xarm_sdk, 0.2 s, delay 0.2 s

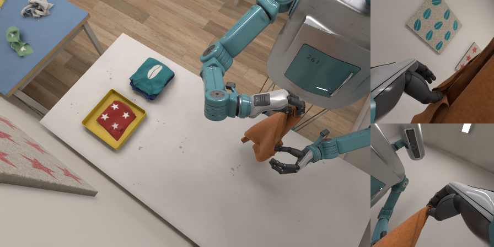R 400 -33 567, -34 74 -58, -32 49 81, 0, tips 15 43 123, 20 55 125, 5 54 124. L 456 15 319, 27 -96 0, -93 -26 -27, 36, tips 15 -21 124, 21 -72 126, 4 -73 125. Base. Camera 774 -122 1196, -27 -22 -94, -54 84 -5
right.set_servo_cartesian([399.9, -33.1, 567.4, 125.5, 4.1, -152.3])
right.set_gripper_position(0)
right.move_thumb(14.9, 43.1, 122.7)
right.move_index(20.5, 54.8, 125.0)
right.move_middle(4.5, 54.3, 123.7)
left.set_servo_cartesian([455.9, 15.5, 318.5, -90.6, -74.5, -163.8])
left.set_gripper_position(323)
left.move_thumb(15.2, -21.0, 124.3)
left.move_index(20.7, -71.9, 125.5)
left.move_middle(4.5, -73.0, 125.5)
base.move(0.0, 0.0, 0.0)

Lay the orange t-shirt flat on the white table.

right.set_servo_cartesian([399.9, -33.0, 567.5, 125.5, 4.1, -152.3])
right.move_thumb(17.4, 57.5, 116.7)
right.move_index(20.5, 43.7, 120.7)
right.move_middle(4.8, 51.4, 122.7)
left.set_servo_cartesian([463.3, 4.3, 319.6, -90.9, -74.5, -163.5])
left.set_gripper_position(322)
left.move_thumb(15.1, -21.3, 124.3)
left.move_index(20.7, -72.4, 125.6)
left.move_middle(4.5, -72.9, 125.5)
